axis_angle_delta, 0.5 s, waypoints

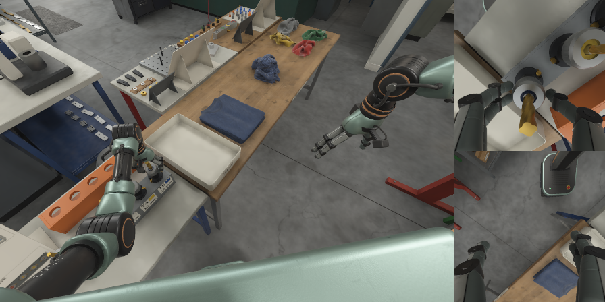R 395 -397 419, 0 0 -100, 0 100 0, 126, tips 0 -75 146, 12 74 147, -12 74 147. L 572 246 163, 0 0 -100, -4 100 0, 51, tips 0 35 146, 12 -33 146, -12 -34 147. Base. Camera 125 -13 875, 56 -9 -82, -16 -99 0

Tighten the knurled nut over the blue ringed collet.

right position: 0.0 0.0 0.0; rotation: 0.25 0.96 -0.14 0.1
left position: -0.2 -0.1 -0.1; rotation: 0.00 -0.01 1.00 64.0; gripper: 5.0; thumb: 0.0 -0.1 -0.1; index: 0.0 0.0 0.0; middle: 0.0 0.0 0.0
base: 0.0 0.0 0.0
